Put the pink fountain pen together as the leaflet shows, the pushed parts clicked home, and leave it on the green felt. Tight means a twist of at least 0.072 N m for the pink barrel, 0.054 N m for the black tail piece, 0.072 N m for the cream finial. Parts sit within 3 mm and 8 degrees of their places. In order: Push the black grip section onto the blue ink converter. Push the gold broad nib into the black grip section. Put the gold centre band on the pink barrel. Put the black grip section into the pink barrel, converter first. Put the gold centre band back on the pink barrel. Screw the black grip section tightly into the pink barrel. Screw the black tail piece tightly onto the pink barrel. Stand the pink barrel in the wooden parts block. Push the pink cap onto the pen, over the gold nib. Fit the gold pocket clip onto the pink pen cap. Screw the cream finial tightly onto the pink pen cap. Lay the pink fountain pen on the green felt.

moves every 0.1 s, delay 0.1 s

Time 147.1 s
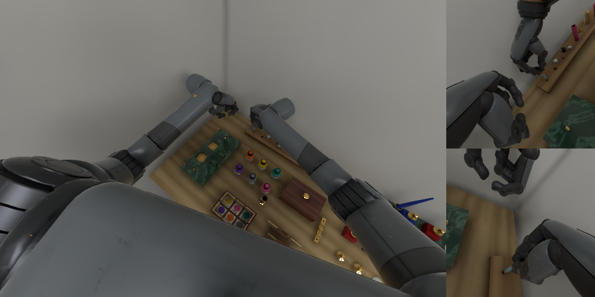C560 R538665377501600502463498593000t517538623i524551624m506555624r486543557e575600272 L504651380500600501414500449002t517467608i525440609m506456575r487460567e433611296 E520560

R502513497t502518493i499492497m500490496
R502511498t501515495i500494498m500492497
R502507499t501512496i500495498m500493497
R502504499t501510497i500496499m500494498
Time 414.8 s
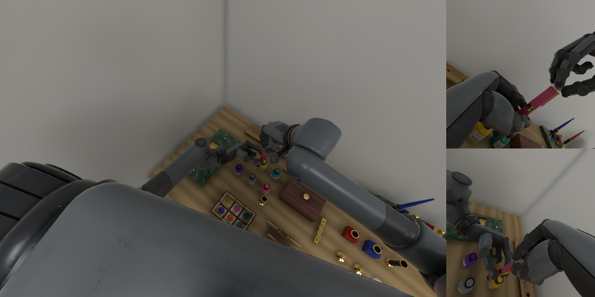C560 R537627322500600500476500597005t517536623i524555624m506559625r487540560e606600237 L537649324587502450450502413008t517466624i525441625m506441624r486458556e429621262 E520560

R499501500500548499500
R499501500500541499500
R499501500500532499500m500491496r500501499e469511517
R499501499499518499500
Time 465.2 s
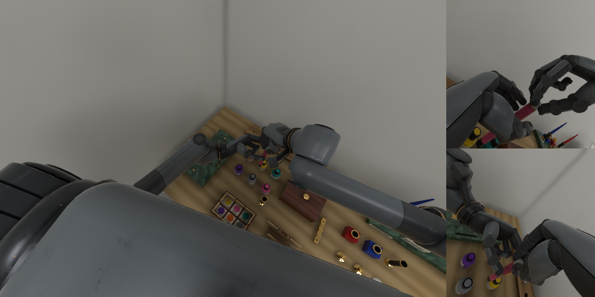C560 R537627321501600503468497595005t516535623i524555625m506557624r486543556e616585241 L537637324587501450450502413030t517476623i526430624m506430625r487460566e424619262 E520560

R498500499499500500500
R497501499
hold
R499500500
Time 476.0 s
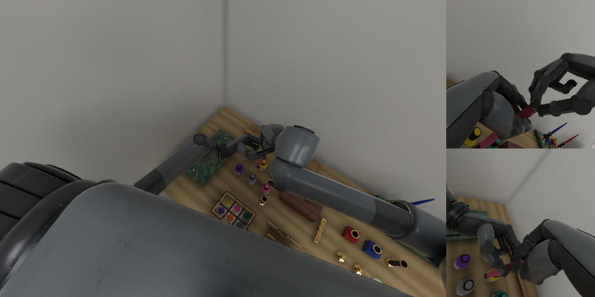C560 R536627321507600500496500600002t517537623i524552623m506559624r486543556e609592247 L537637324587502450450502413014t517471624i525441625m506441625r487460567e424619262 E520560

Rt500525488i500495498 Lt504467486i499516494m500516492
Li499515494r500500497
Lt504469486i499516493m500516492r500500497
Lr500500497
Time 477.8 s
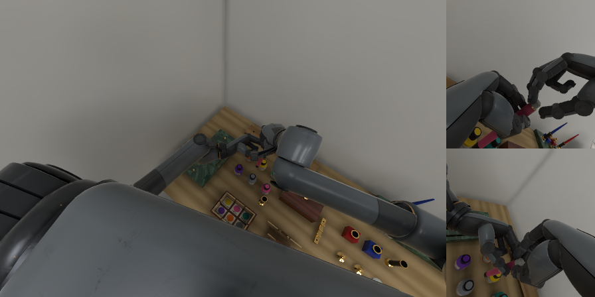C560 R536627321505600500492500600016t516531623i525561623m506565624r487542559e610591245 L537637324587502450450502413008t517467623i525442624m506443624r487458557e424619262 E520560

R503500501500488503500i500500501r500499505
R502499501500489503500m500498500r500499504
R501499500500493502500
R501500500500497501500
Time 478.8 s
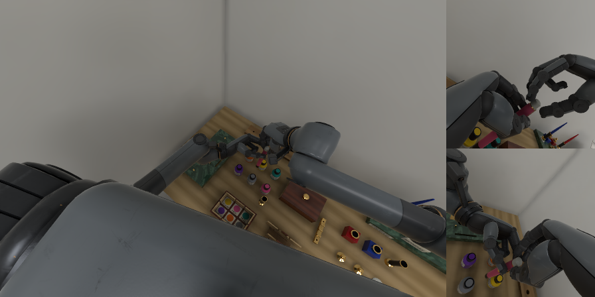C560 R537627321500600501472499596019t517529624i525564625m506564625r487541567e615586241 L537637324587502450450502413008t517467623i525442624m506443624r487458557e424619262 E520560

R498501500500501500500i500495500m500495500
Rt500506500i499495500m500495500
Rt500501500i499494500m500495500
Rt501508497i500496498m500497498
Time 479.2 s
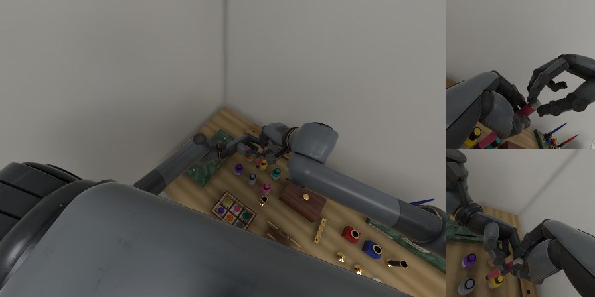C560 R537628321500600501472499596009t516534624i525560625m506559625r487541567e615587241 L537637324587502450450502413008t517467623i525442624m506443624r487458557e424619262 E520560

Rt503522491i499491496m500491495r500500497
Rt505536483i499486493m500486492
Rt505536481i499483492m500484491
Rt505535482r500500497
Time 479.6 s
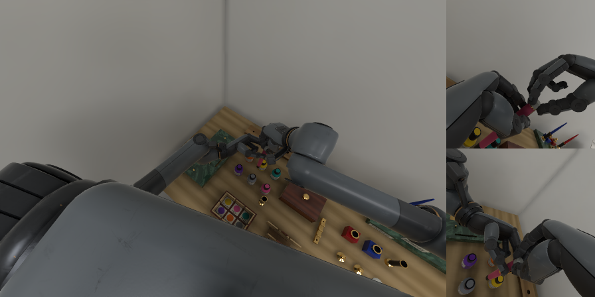C560 R537628321500600501472499596005t516537623i524558624m506558624r487541565e614587241 L537637324587502450450502413008t516467623i525442624m506442624r487458557e424619262 E520560

Rt506534483m500483491r500500497
Rt506533483m500482490
Rr500500497
hold
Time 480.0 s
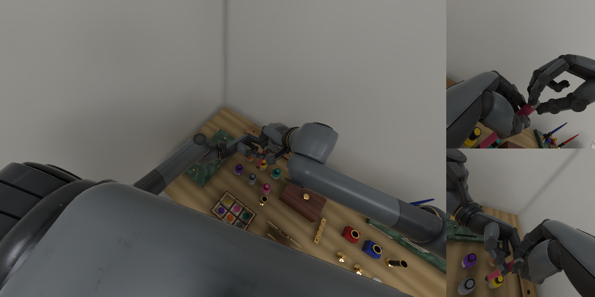C560 R537628321500600501472499596004t516538623i524557624m506558624r487541561e614587241 L537637324587502450450502413008t517467623i525441624m506443624r487458557e424619262 E520560

R500500501500501500500
R500500501500507500500r500501497
R500500500500515500500
R499500500500519500500
R499500500500518500500
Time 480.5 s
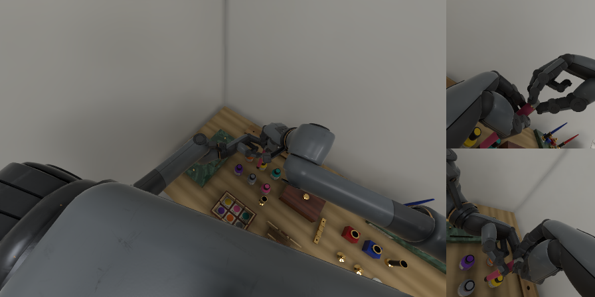C560 R537628322500600501483499599004t515538623i524557624m506558624r487541558e612590242 L537637324587502450450502413008t517467623i525441624m506442624r487458557e424619262 E520560

R499500500500511500500r500501499
Li499517493m500515493r500499500
hold
Lt504471487i499518493m500514494
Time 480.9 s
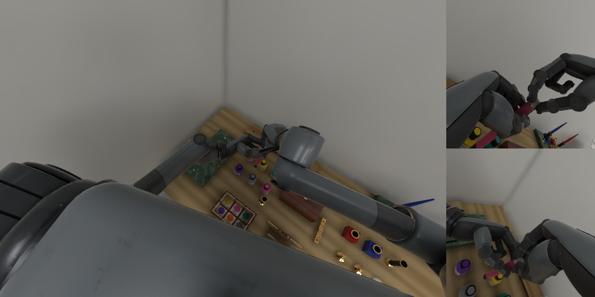C560 R537628322500600501501499600004t515538623i524557624m506558625r486542556e609594243 L537637324587502450450502413005t517465622i525442624m506444624r487458557e424619262 E520560

hold
hold
hold
Lt502485495i499509497m500507497
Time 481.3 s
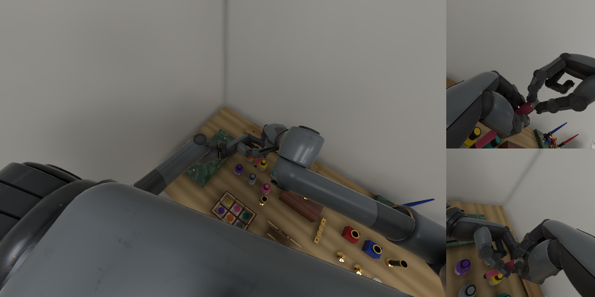C560 R537628322500600501500499600004t515538623i524557624m506558625r486543556e609594244 L537637324587502450450502413005t517465622i524442624m506444625r486457557e424619262 E520560

L500499500499500500500t500499500i500500499m500501500
Rt508533483 Lt500501500i500499500m500499500
Lt500501500i500499500m500498500
Lt500501499i500499500m500498499
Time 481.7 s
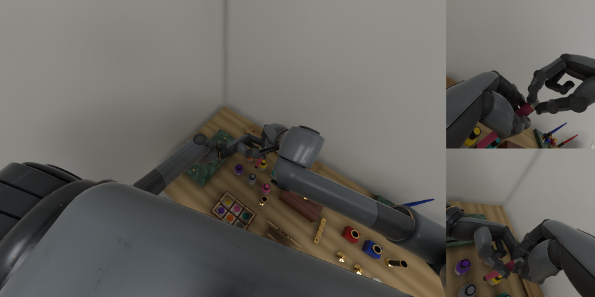C560 R537628322500600501500499600004t515538623i524558624m506558624r486543556e609593244 L537637324587502450450501413010t517468623i525440624m506443625r486457557e424619262 E520560

Lt500501499i500498499m500498499
L500500500t500507500i501492500m500489499r500501504
Lt500509501i501490500m500491500r500501505
Lt500507501i501494500r500501505
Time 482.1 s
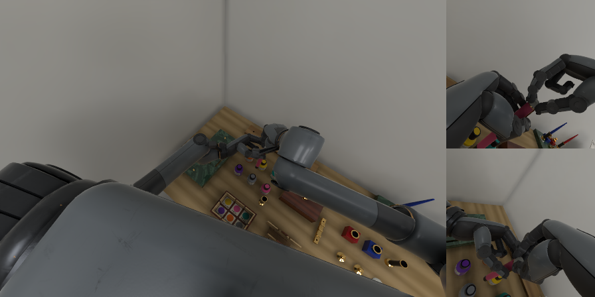C560 R537628322500600501500499600003t517538623i525558624m506558624r486543556e609593244 L537637324587502450450501413019t517471622i525436624m506436624r487458558e424619262 E520560

R500499500 Lt500502501i500498500r500501505
Lt500499500r500501505
Lt500498500r500501504
hold
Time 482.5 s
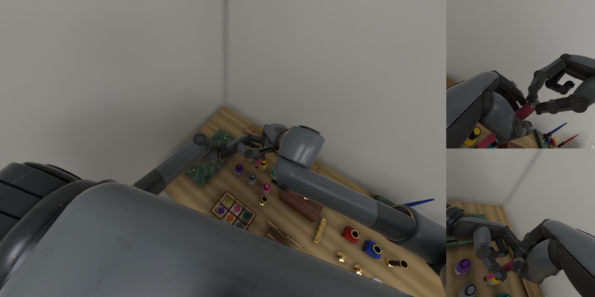C560 R537628322500600501500499600003t517538623i525558624m506558624r486543556e609593244 L537637324587502450450501413027t517475623i525431624m506432625r487459565e424619262 E520560

R501500499501496499500
R501500498502492498500e509492496
R501500497503489498500
R502500498503487498500
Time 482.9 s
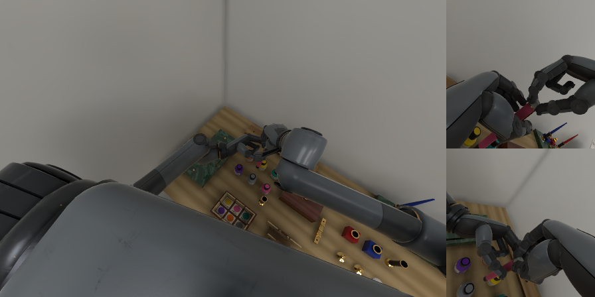C560 R537627321502600503492497600003t518538623i525558624m506558624r486543556e611592243 L537637324587501450450501413026t517475623i525431624m506432625r487459566e424619262 E520560

R502501498502488498500
R501500498502491498500
R500500499502495499500t505532484i498482493m500482490
hold
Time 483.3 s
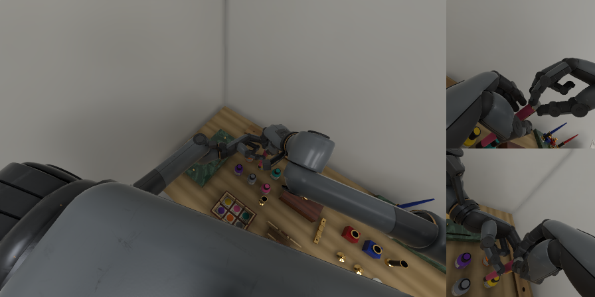C560 R538627321504600507476494597003t518538623i525558624m506558624r486543556e614588240 L537637324587502450450501413026t517475623i525431624m506432625r487459566e423619262 E520560

hold
hold
Rt504531484i498480491
hold
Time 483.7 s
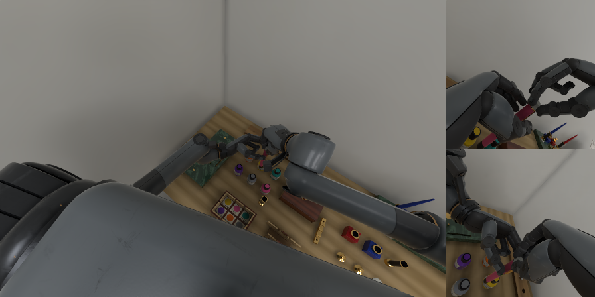C560 R538628321504600508476494597003t518539623i525559625m506557624r486543556e614588240 L537637324587502450450501413026t517475623i525431624m506432625r487459566e424619262 E520560

Lt500497500i500503500m500504500
Lt500496500i500504500m500505500
L500500500501500500500m500505500
Lt500497500i500504500m500505500
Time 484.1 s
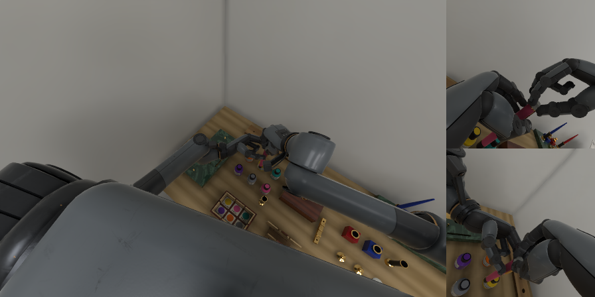C560 R538628321504600508476494597003t518538623i525559625m506557624r486543556e614588240 L537637324587502450450501413020t517472623i525434624m506436625r487459566e424619262 E520560

Rt503531484 Lt500497500i500504500m500505500
Lt500497500i500504500m500505500
Lt500497500i500504500m500501500
Lt500501500i500504500
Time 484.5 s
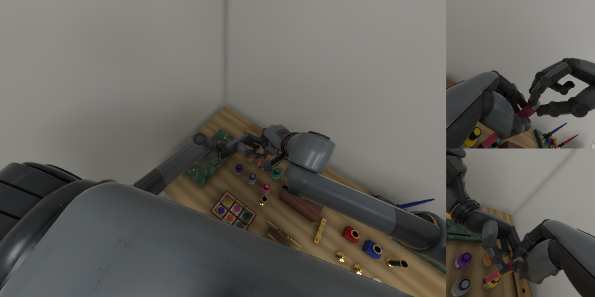C560 R538628321504600507476494597003t518538623i525559625m506557624r486543556e614588240 L537637324587502450450502413014t517469623i525439624m506440625r487459566e424619262 E520560

Lt500499500i500501500m500502499
Lt501487496i500505498m500508496r500500499
Lt503475491i499510496m500513494r500500497
Rt502531484m500482489 Lt504470487i499514494m500516492
Lt504471488m500515493r500500497
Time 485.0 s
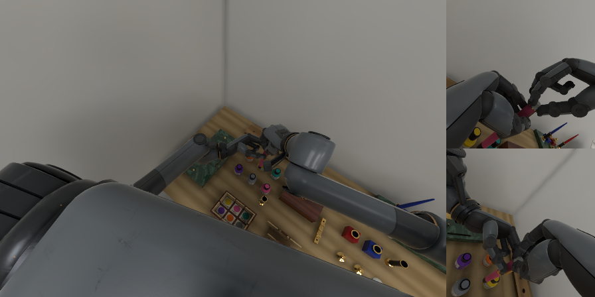C560 R538628321504600507476494597003t518538623i525559625m506557624r486543556e614588240 L537637324587502450450502413011t517468623i525440624m506441624r487459565e424619262 E520560

Lr500500497
hold
Lr500500497
hold
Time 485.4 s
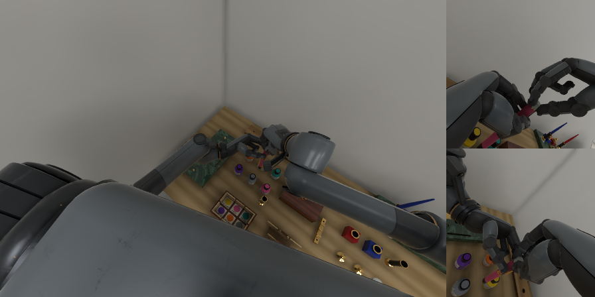C560 R538628321504600507476494597003t517539623i525559625m506558624r486543556e614588240 L537637324587502450450502413010t517467623i525441624m506441624r487459561e424619262 E520560

R500499500500502500500 Lr500499497
R500499500500509500500
R499500500500515500500
R499500500500517500500 Lr500499498
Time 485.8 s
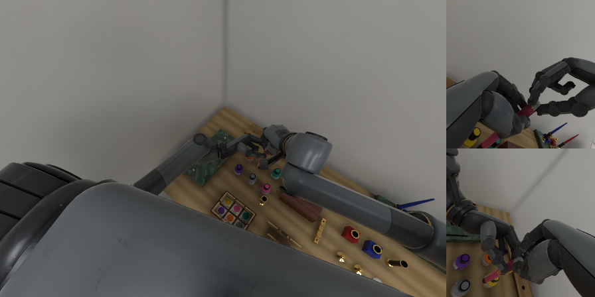C560 R537628321504600507485494599003t516539623i525559624m506558624r486543556e613589240 L537637324587502450450502413010t517467623i525440624m506441624r487458558e424619262 E520560

R499499500500515500500 L499500500
R500499500500508500500t505530486
hold
hold
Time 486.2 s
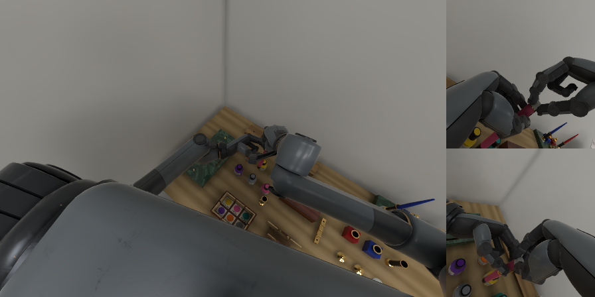C560 R537628321505600506502494600003t514538623i524557624m506559625r486543556e609594242 L537637324587502450450502413010t517467623i525440624m506441624r486458556e424619262 E520560

Rt507531485i499483493
hold
hold
R500500500500505500500
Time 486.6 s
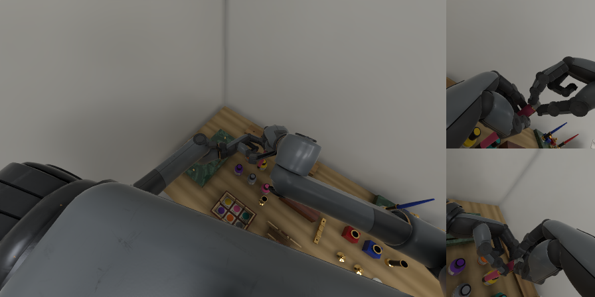C560 R537628321505600506501494600003t514538623i524557624m506558624r486543556e609594242 L537637324587502450450502413010t517467623i525440624m506441624r486458556e424619262 E520560

R500500500500512500500t508532484m500480488e491506509
R499500500499515500500
R499499500499516499500
R499499500500511499500
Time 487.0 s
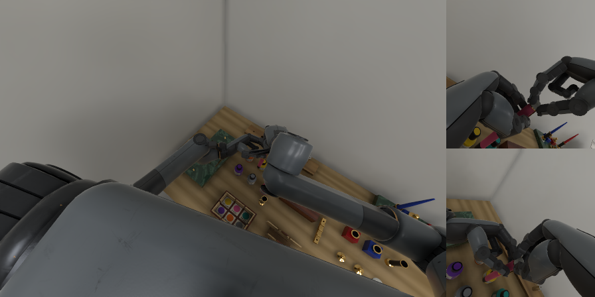C560 R537627321506600504519495598003t513538623i524557624m506559625r486543556e605597245 L537637324587502450450502413010t517467623i525440624m506441625r486458556e424619262 E520560

R500500500500505500500
R500500499500501500500t510532484
hold
hold
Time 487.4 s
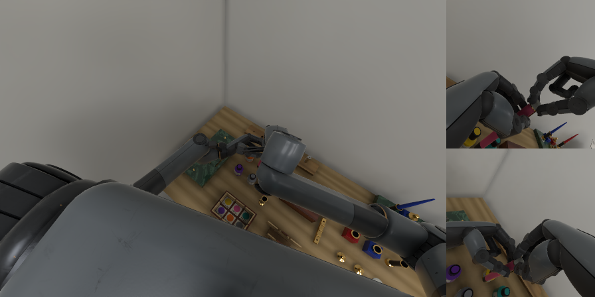C560 R537627321506600504526494596004t513538623i524557624m506559625r486543556e602599247 L537637324587502450450502413010t517467623i525440624m506441625r486458556e424619262 E520560

hold
R500499500500504500500t511532484
R500499500500508500500
hold
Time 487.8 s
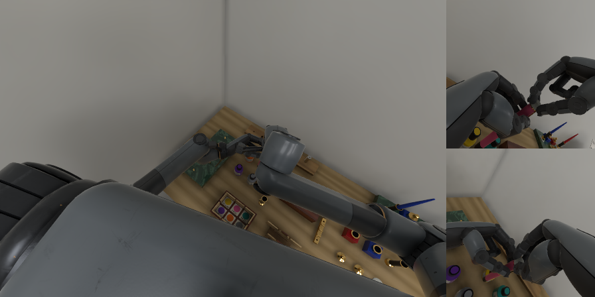C560 R537627321506600504529494595004t514537623i524557624m506558624r486543556e602599247 L537637324587502450450502413010t517467623i525440624m506441625r486458556e424619262 E520560

hold
hold
R501500499500494500500t506525489i499488495m500484491
R501500499500486500500t502509497i500496498m500494497
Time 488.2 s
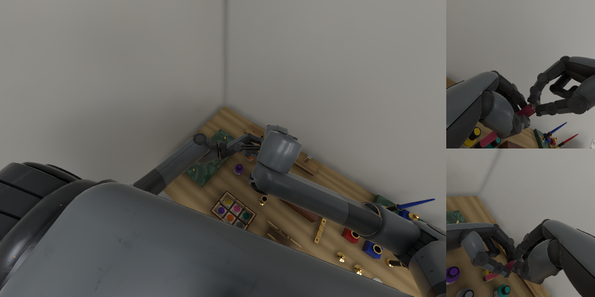C560 R537627321507600504531494595004t516537623i524556624m506558624r486543556e601600248 L537637324587502450450502413010t516467623i525440624m506441625r486458556e424619262 E520560

R501500499500484500500t500499500i500501500m500501500
R501500499500486500500t499499500i500501500
R501500499500490500500t499498500i500501500m500502500
R500497499500495500500t500498500i500501500m500502500
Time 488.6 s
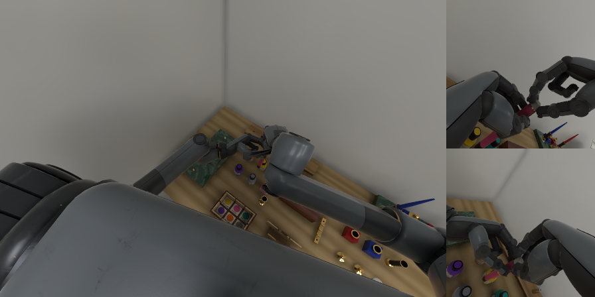C560 R537627321506600505510494599008t516535623i525559625m506560625r486543556e606597245 L537637324587502450450502413010t517467623i525440624m506441625r486458556e423619262 E520560

R500486500t500494500i500505500m500505500r500499502e504492504
R504475500500501500500t500489500i501512500m500511499r500499505
R512478498499506501500t500489500i501513499r500497506
R521490495498512503500i501507500m500506500r500498506
